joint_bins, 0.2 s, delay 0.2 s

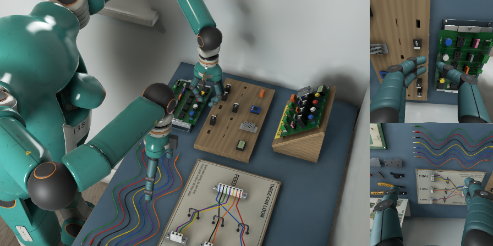R joints 93 66 -65 113 104 -95 -22, 400 -180 262, 0 0 -100, 0 100 0, 126, tips 0 -75 146, 12 74 147, -12 74 147. L joints 93 79 -105 108 94 -59 40, 423 335 81, 3 0 -100, -99 10 -3, 19, tips 0 19 145, 12 -17 147, -12 -18 147. Torso joints 486. Base. Camera 654 -1151 1357, -14 72 -68, 97 24 5

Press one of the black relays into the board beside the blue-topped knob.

128 128 128 128 128 128 128 255 128 128 128 128 128 128 128 128 128 126 118 129 120 128 129 130 46 128 128 128 128 128 128 128 128 128 128 128 128 128
